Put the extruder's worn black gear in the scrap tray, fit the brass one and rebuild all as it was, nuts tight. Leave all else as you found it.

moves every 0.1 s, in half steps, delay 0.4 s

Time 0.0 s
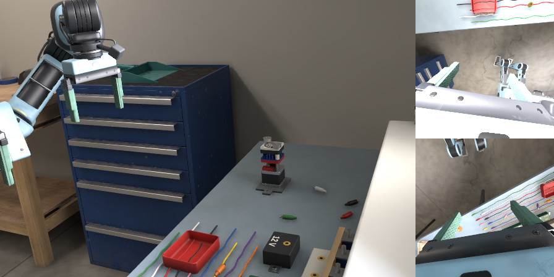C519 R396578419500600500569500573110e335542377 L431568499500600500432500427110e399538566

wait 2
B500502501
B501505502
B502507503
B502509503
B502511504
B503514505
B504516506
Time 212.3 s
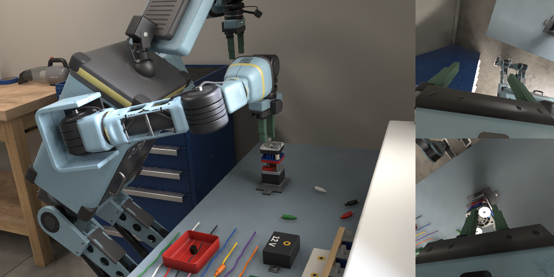C519 R536617568500600500554500584032e492572505 L522568663500600500466500406110e466538711

R500500502500456500500
R500500500500546500500
R500500500500598500500
R500500500500612500500
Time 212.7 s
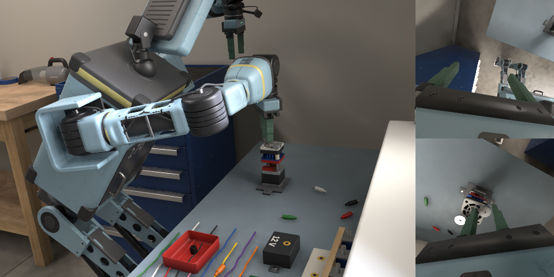C519 R536617568500600500472500596032e492573505 L522568663500600500466500406110e466538711

R500500500500614500500
R500500500500616500500e498486498
R500500500500616500500
R500500500500618502500
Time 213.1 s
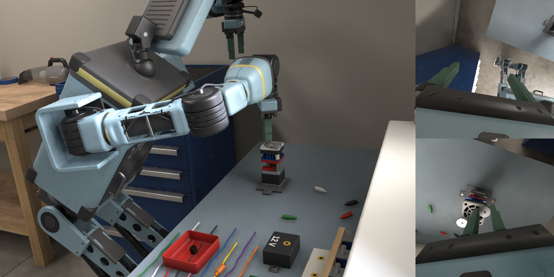C519 R536617568500600500507500600025e493573505 L522568663501600500466500406110e466538711

R500500500500620502500
R500500502500618500500
R500500502500616500500
R500500502500618500500e497482504
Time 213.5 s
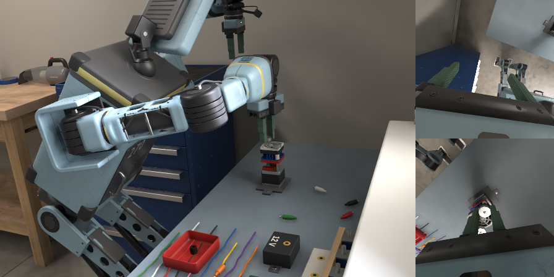C519 R536617568500600500582500558025e492571505 L522568663501600500466500406110e466538711

R500502500500618500500
R500502500500618500500
R500502500500618500500
R500502502500618502500
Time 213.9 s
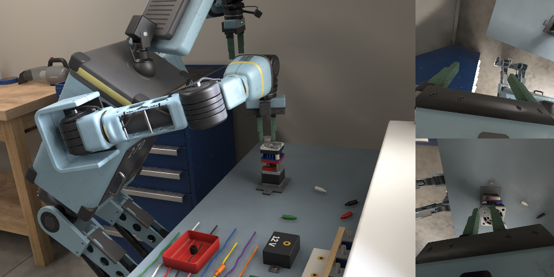C519 R536617568500600500596500472025e492569505 L522568663500600500466500406110e466538711

R500502502500618502500
R500502500500618500500
R500502500500618500500e494478501
R500502500500618500500
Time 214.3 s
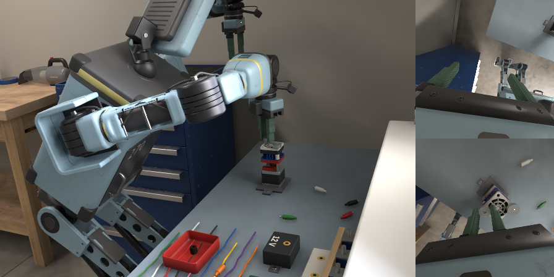C519 R536617568500600500538500408025e491566505 L522568663501600500466500406110e466538711

R500502500500618502500
R500502500500618502500
R500502500500618502500
R500502500500616502500
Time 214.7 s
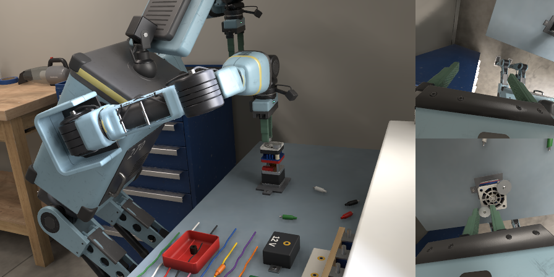C519 R536617568500600501452501412025e490562506 L522568663501600500466500406110e466538711

R500502500498590502500
R500502500498544500500
R500502500500512500500
hold
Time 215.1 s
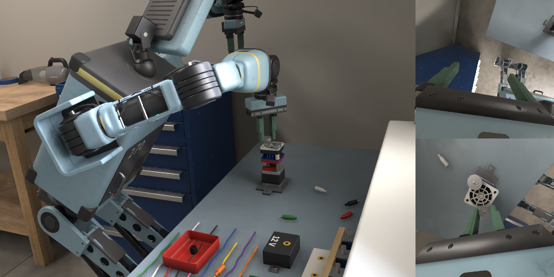C519 R536617568500600501401500483025e489558507 L522568663500600500466500406110e466538711

hold
R500502500500450500510
R498500500500400500508
R500500498500380500500e505516495
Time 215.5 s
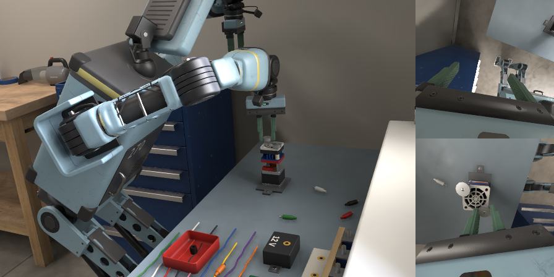C519 R536617568500600500401500514025e488555508 L522568663501600500466500406110e466538711

R500500498500382500500
R500498500502384500500
R500498500502382500500
R502500500500382498500
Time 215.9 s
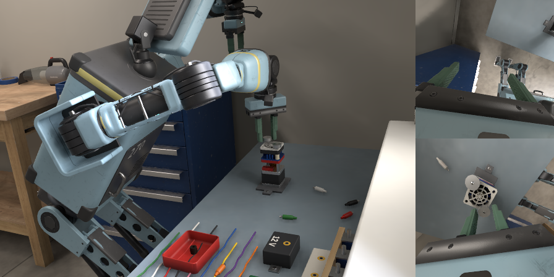C519 R535617568500600500406500466033e489558507 L522568663500600500466500406110e466538711

R500502500500382498500
R500500500500382500500
R500500500500382500500
R500500500500382500500e502508500
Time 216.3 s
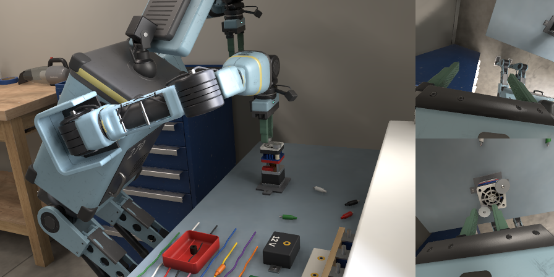C519 R536617568500600501468501405033e490562506 L522568663501600500466500406110e466538711

R500500500500382500500
R500500500500382498500
R500500500502382498500
R500500500500384500500
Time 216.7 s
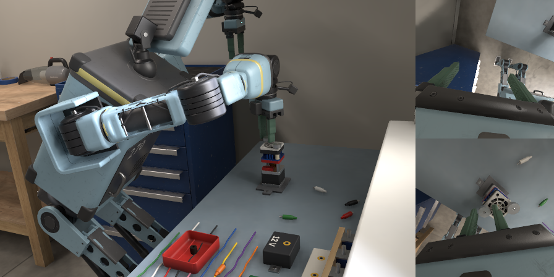C519 R536617568500600500554500416033e491566505 L522568663501600500466500406110e466538711

R500500500500382500500
R500500502500382500500
R500500500500382500500
R500500500500382500500e500504498
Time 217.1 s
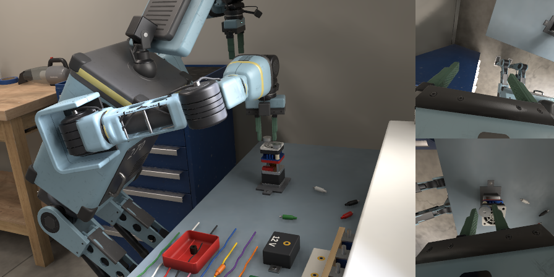C519 R536617568500600501599500489033e492569505 L522568663501600500466500406110e466538711

R500500500500382500500
R500500500500384500500
R500500500500386500500
R500500500500386498500
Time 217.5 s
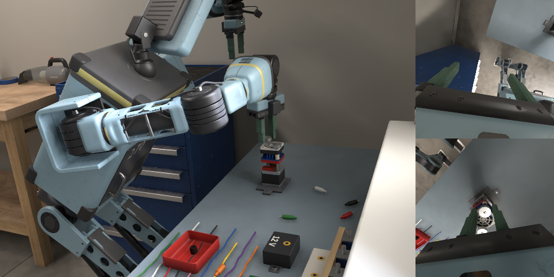C519 R536617568500600500571500571033e492572505 L522568663501600500466500406110e466538711

R500500500500394500487
R500500500500464500500
R500500500500554500500
R500500500500602500500
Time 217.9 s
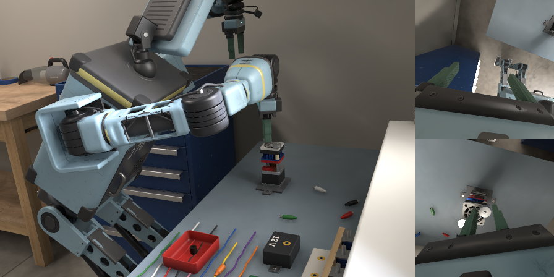C519 R536617568500600500491500600033e493573505 L522568663501600500466500406110e466538711

R500500500500612500500e500486502
R500502500500614500494
R500502500500618500500
R500502498500618502500
